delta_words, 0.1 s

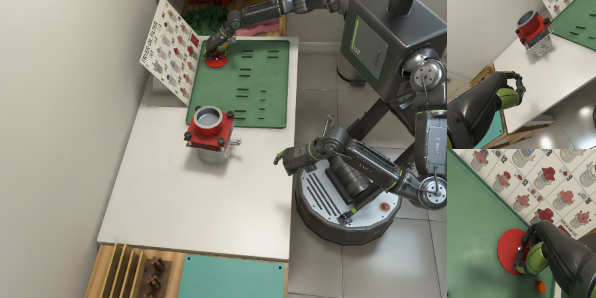R -160 1324 1433, 0 100 0, -100 0 -6, 13, tips 17 27 107, 18 67 108, 6 44 74, -10 40 66, -22 39 60. L 122 1143 703, 1 100 0, 98 0 -21, 0, tips 33 -78 95, 29 -109 122, 5 -40 64, -10 -38 58, -22 -37 55. Base. Camera 2087, -8 82 57, 100 9 0

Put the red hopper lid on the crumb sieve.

R right 0 close 7t500505500i500495500m500500500r500500500l500500500 L right 0t500500500i500500500m500500500r500500500l500500500 B500500500
